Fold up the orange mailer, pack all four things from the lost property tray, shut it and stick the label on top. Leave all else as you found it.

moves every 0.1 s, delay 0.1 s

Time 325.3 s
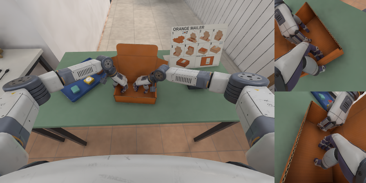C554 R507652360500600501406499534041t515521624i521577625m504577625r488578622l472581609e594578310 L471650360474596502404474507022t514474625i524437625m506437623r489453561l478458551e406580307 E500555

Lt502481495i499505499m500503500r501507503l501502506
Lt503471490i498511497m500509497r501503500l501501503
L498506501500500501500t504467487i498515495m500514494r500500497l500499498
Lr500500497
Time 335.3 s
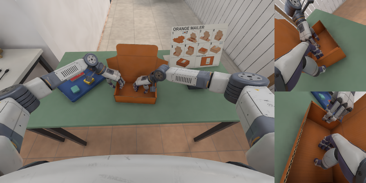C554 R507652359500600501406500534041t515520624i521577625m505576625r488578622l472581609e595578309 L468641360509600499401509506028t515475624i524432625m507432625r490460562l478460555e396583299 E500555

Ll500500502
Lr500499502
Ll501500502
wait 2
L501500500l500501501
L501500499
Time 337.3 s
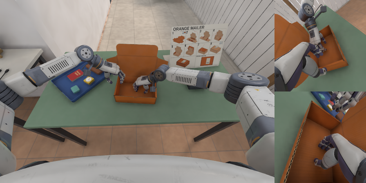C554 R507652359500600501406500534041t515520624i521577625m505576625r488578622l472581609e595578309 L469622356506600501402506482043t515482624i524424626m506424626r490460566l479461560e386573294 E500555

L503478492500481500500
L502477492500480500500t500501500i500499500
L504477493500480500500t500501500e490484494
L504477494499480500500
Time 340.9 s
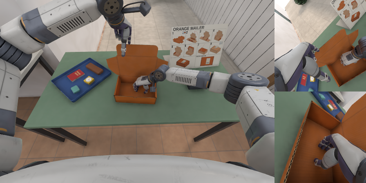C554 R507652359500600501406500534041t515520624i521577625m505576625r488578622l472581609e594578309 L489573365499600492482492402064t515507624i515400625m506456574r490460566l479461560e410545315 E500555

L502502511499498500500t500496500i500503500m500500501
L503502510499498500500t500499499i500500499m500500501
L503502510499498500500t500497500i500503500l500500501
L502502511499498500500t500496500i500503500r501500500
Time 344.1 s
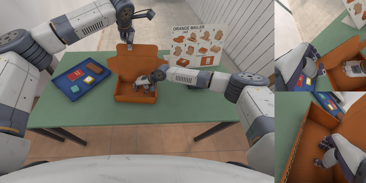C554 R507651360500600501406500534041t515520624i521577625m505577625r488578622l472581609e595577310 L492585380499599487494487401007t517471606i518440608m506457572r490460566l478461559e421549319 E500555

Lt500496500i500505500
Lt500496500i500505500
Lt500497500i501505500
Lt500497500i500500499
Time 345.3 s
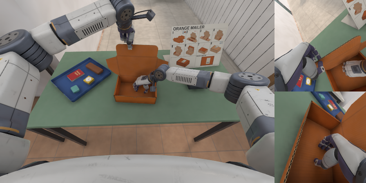C554 R507651359500600501406500534041t515520624i521577625m505576625r488578622l472581609e595577309 L492586380499599487494487401000t517463606i519449607m506456569r490460561l479461555e421549319 E500555

R503511499 L500502490505499500500m500500497r500500497l500500498
R503512499 L499504480511500500500t502484490i503515489m500500497l500500498
R503513499 L499505473515500499500e474503491
L498506473516500499500m500500497r500499498l500499498
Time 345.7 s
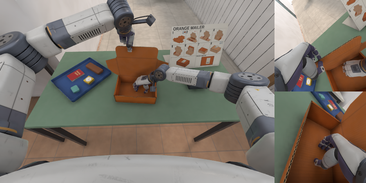C554 R507651360500600501406500534041t515520624i521577625m505576625r488578622l472581609e595578310 L492586374500600500494500400000t517463606i520449607m506456565r490460558l479461553e414550317 E500555

L499507480516500499500
L500507488517500499500
L500508494517500499500m500499499r499498499l500499499
L500510497518500499500
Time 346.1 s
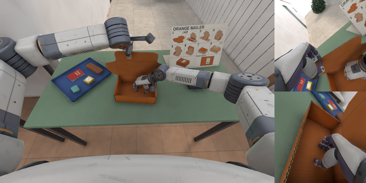C554 R507651360500600501406500534042t515520624i521577625m505576625r488578622l472581609e595578310 L492587368501597524494524403000t517463606i520449607m506456563r490459557l478459551e408553314 E500555

L500512500518500499500
L500515502518500499500
L500518505518500499500e498515497
L501521507518500500500e498518497
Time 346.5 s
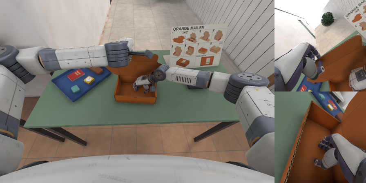C554 R507652360500600501406500534041t514520624i521577625m504577625r488578622l472581609e595578310 L492587369503588548495548412000t517462604i519448607m506455563r490458556l478459551e406558313 E500555

L501523508517500500500e499521497
L500526509517500500500t503487495r500499500l500499500e502525497
L500529510517500500500e503526497
L500532512517500500500e505526497
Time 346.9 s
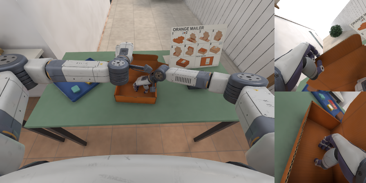C554 R507652361500600502406499534041t514520624i521577625m504577625r488578622l472581609e594578311 L492590370504573568496568427000t517460603i519446608m506455562r490457556l478458551e406564313 E500555

L500531512517500499500e505527496
L500525510516500499500e506522497
L500515507504500500500t503485491
L500503506491500501500t503484489
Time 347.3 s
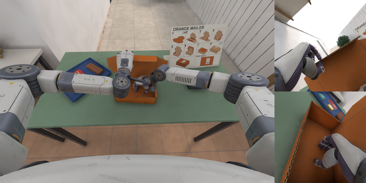C554 R507652360500600501406500534041t514520624i521577625m505576625r488578622l472581609e594578310 L492596372505558581497581442000t517463606i519446608m506455562r490457556l478458551e407572311 E500555

L500496506482499502500
L500494506480499502500
L500494506479500502500e499478504
L500494505479500502500e499478504
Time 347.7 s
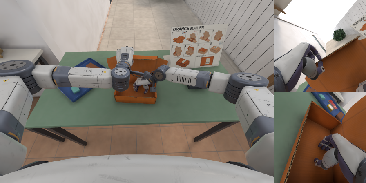C554 R507652360500600501406500534041t514520624i521577625m505576625r488578622l472581609e594578310 L492593373504575566496566425000t517463606i519446608m506455562r490457556l478458551e406565312 E500555

L500494505479500502500e500478504
L500495505480499501500t502488493i503514492e502480504
L500497504486500501500t501496498i501505498e503486503
Lt500502500i500499500e501495501
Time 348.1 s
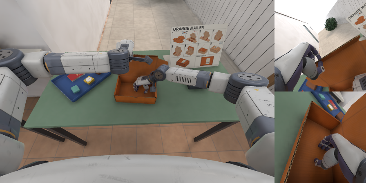C554 R507652360500600501406500534041t514520624i521577625m505576625r488578622l472581609e594578310 L492590372503588548495548412000t517463605i519446608m506455562r490457556l478458551e407557313 E500555

L500503503t500504501i500497500
Lt500505500i499495499
Lt499512501i498484499m500501505r500502503l501502502
Lt500509501i499487499m500501506r500503504l501503504
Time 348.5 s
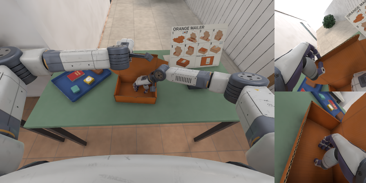C554 R507652360500600501406500534041t515520624i521577625m505576625r488578622l472581609e594578310 L492590372503589546494546411008t517470606i518439608m506455563r490458557l478458551e407557313 E500555

Li499492500r500502507l500501504
Lm500502507l500501503
Lm500502507r500500504
L500501502t500502500i500498500m500501507l500500502
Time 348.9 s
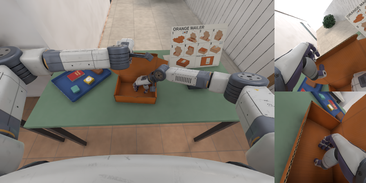C554 R507652360500600501406500534041t515520624i521577625m505576625r488578622l472581609e594578310 L492590372502589546494546411016t517475607i517431608m507458572r490460564l478461556e407557313 E500555

L499491499497500500500m499499506r500500502l501500502
L499481494495500500500t499504500i499497500m499497505
L497475489495500500500m500498501l500500502
L493477485496500500500t499504500i499496500m500500498l500500502
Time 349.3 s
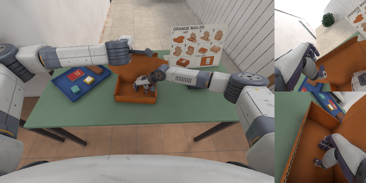C554 R507652360500600501406500534041t515520624i521577625m505576625r488578622l472581609e594578310 L491584369502591542494542409022t517479606i517427608m506456578r490460566l479461558e406554313 E500555

L486484480e484486492
L480491475t499504501i499496500m500500498e479491488
L477495472i500497500e476495485
L477496472t500502500e477499485
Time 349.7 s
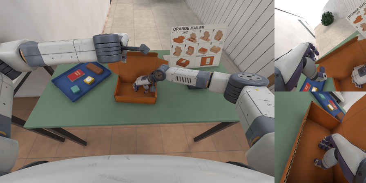C554 R507652360500600501406500534041t515520624i521577625m505576625r488578622l472581609e594578310 L485579359503591541494541409028t516483607i516423608m506456575r490460566l478461559e399550309 E500555

L485498483e485499490
L494500494e494500496
Le499499500
L501502503
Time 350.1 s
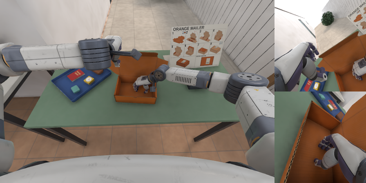C554 R507652360500600501406500534041t515520624i521577625m505576625r488578622l472581609e594578310 L481578354503591541495541409029t516483607i516422608m506456575r490460566l478461559e395550306 E500555

hold
L500502502t500501501i500499502
Lt501505508i500493510m500500511r500500503l501501501
Lt502513515i501483516m499491531r499498527l502503513
Lt499522514i503478512m498462546r497472551l499491538
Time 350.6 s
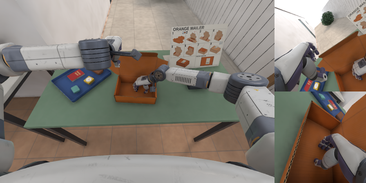C554 R507652360500600501406500534041t515520624i521577625m505576625r488578622l472581609e594578310 L481578354502591540494541409035t517487612i516416616m506457582r490460569l479462561e395550306 E500555

Lt498521508i505485506m498441536r496447549l493459546
Lt499513502m499450516r499439524l492435526
Lt499505500i502497500m500475502r501467505l493449503
Lt499503499m500492499r501485498l500479495
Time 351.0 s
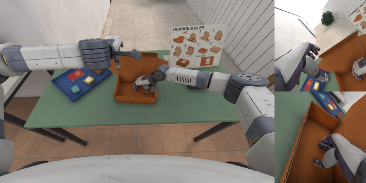C554 R507652360500600501406500534041t515520624i521577625m505576625r488578622l472581609e594578310 L481578354502591540494541409096t516510624i521397625m504398626r487404623l472411609e395550306 E500555

Lr500493499l501493497
R503507499 L491506500498501500500t500499501i500502501m500501500r500497499
R503496499 L474513495494503501500l500498499
R503484499 L459520490491505501500t500496501i500504501m500505500r500504500l500502501
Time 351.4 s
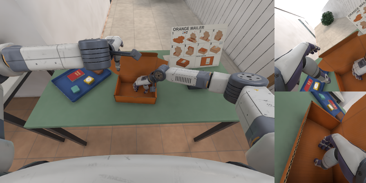C554 R507652359500600501406500534042t515520624i521577625m505577625r488578622l472581609e595578309 L479579353503592539494539408096t515512623i521396625m504395625r488396622l472398603e391551303 E500555

R502471498 L452522486491506501500t500495502i500503501m500501500e452504453
R504461494500501500500t500498500 L453522485491506501500t500487503i500507502m500503500r500505500l500503502e456502451
R509455489500503500500m500501500e519475496 L454522487491506501500t500496501i500502500m500501500e461501450
R515454487499505500500t500499500e524472492 L455524492491506501500t500492501i500505501m500503500r500503500l500503501
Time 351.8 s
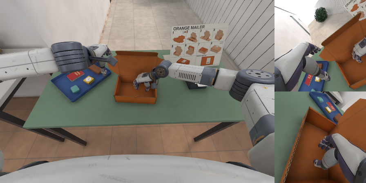C554 R509640357500600501406500535046t515516624i521577625m504577626r488578622l472581609e601570308 L462587348504596527486528405086t515501626i521402627m504399626r488401622l472400605e375551284 E500555

R519457485499506501500e525474489 L455527498492505501500t500502499i500499499m500504500
R525465485498509502500 L454530506493504501500t499500500m500501500
R533475486496513503500 L454531513494504501500t500487501i500506501m500504500
R541487487495517503500 L455533518494504502500t500499500i500499500m500501500
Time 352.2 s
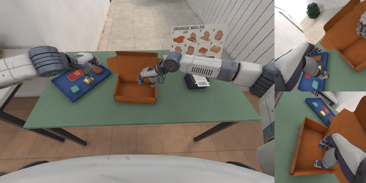C554 R517625352499600499410499544047t515516624i521577625m504578626r488578622l472581609e612563302 L444598347504598517479518404083t515500626i521403626m504402625r488402622l473406607e366554269 E500555

R545494488494519504500 L455534520495503502500t500490500i500505501m500504500
R546496488494520504500 L456534521495503502500t500509498i500498499m500500499
R546496488494520504500 L454535521495503501500t500501500i500500499m500502500
R544495489495519504500m500499500e528491463 L455534521495503501500t500509498i500497498m500499500
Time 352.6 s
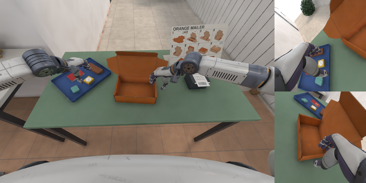C554 R531622347493600494422499563047t515516624i521577625m504578626r488578622l472581609e622561291 L429609353502599511475511404073t515493626i521407627m504405625r488403622l473406607e365555264 E500555

R542496491495519505500 L454534521495503502500
R535496495495519507500t500501500l500499500 L455534521495503502500i500499500
R526496500495518509500 L455534521495503502500e505503513
R519496505496517511500t500503499i500499500m500499499r500499500l500499500 L464528517496502501500t500501500e505503512
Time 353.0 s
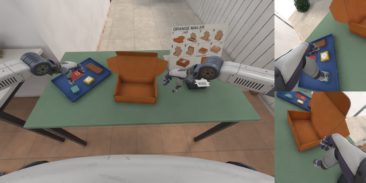C554 R548620344482598490443498582046t515516624i521577625m504577626r488578622l472580609e633559275 L409624362501600502470502405083t515502624i521404625m504404625r488403622l473406607e366557267 E500555

R515497507496516512500t501508499i500497500m500497499l500499500 L480514510
R514497507496516513500t500502500i500500501m500499500r500498500l500499500
R513497507496516513500t500498501i500500501 L500500499
R514497507496517512500t499497500i500499500l500499500
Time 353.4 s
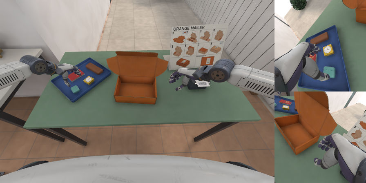C554 R553618346465593490463496593040t515521624i521576626m504576625r488577622l473579609e636559269 L402629365500600500469500405084t515503624i521404626m504404625r488403622l473406607e367558269 E500555

R513497507497517512500t500499500i500499500m500499500
R512497507497516512500i500499500r500499500l500498500
R512497507497516513500
R513497507496516512500t500503500i500498500r500499500
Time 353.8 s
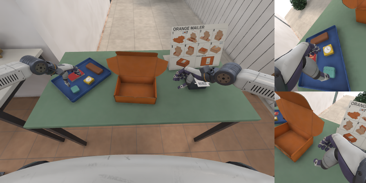C554 R558617349448586496485496599042t515519624i521575626m504575625r488576622l473578609e638559264 L402630365500600500469500405084t515503624i521404626m504404625r488403622l473406607e367558268 E500555

R513498506496517512500t500507499i500495499m500498499
R510498505497513510500t500501500i500499500m500499500
R506499503498508506500t500498500i500501500
hold
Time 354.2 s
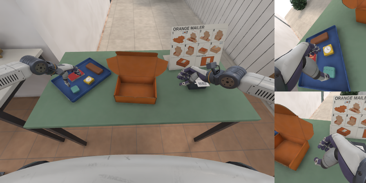C554 R561616352436577503505500600036t515522624i521572625m504574625r488575622l473577609e639559261 L402630365500600500469500405084t515503624i521404626m504404625r488403622l473406607e367558269 E500555

hold
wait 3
L500499500
hold
L500499499
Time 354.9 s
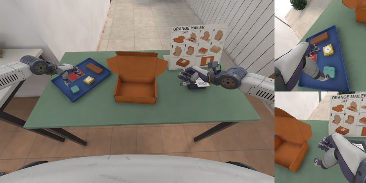C554 R562615352436577504506500600039t515520624i521574625m504574625r488575622l473577609e639559261 L402629365500600500469500405084t515503624i521404626m504404625r488403622l473406607e367558269 E500555

hold
hold
hold
B500503495
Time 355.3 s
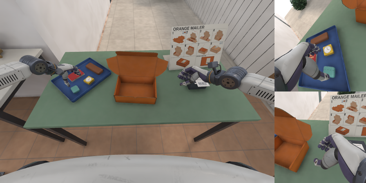C554 R562615352436577504506500600039t515520624i521574625m504574625r488575622l473577609e639559261 L402629365500600500469500405084t515503624i521404626m504404625r488403622l473406607e366558268 E500555

B500512481
B499524463
L498501500500501500500 B498534449
R497499499 B497537443
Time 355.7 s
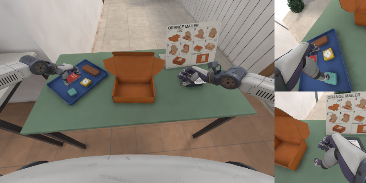C554 R561616352436577504506500600039t515520624i521574625m504574625r488575622l473577609e638559261 L402629365500600500469500405084t515503624i521404626m504404625r488403622l473406607e366558268 E500555

B495534447
B495525460
B497514478
hold
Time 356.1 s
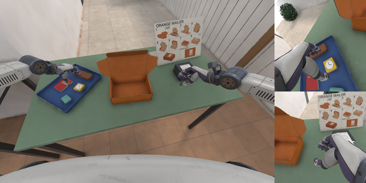C554 R562615352436577504506500600039t515520624i521574625m504574625r488575622l473577609e640559261 L402629365500600500468500405084t515503624i521404626m504404625r488403622l473406607e367558269 E500555

hold
L501500501
hold
hold
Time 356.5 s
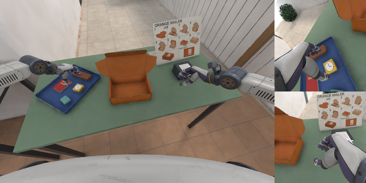C554 R562616352436577504506500600039t515520624i521574625m504574625r488575622l473577609e639559261 L402629365500600500468500405084t515503624i521404626m504404625r488403622l473406607e366558268 E500555

hold
hold
hold
E504499
E524496
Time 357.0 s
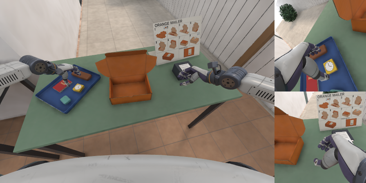C554 R562616352436577504506500600039t515520624i521574625m504574625r488575622l473577609e639559261 L402629365500600500468500405084t515503624i521404626m504404625r488403622l473406607e366558268 E500555

E553491
E578487
E586485
E569488
